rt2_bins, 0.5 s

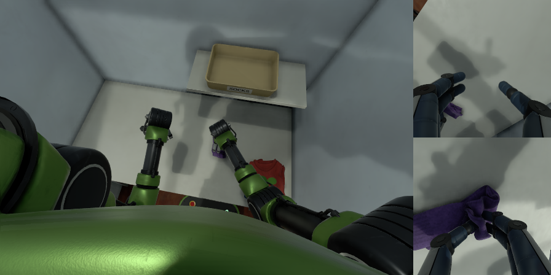R 429 18 39, -29 3 -96, -95 9 29, 2, tips 0 -12 146, 12 7 147, -12 7 147. L 422 283 171, 0 0 -100, 74 67 0, 56, tips 0 37 146, 12 -36 147, -12 -36 147. Base. Camera 91 12 967, 39 7 -92, 19 -98 0

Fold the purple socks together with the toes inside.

0 107 129 145 128 128 128 255 128 128 128 128 128 128 128 128 128 128 128 128 128 128 128 142 128 128 128 128 128 128 128 128 128 128 128 128
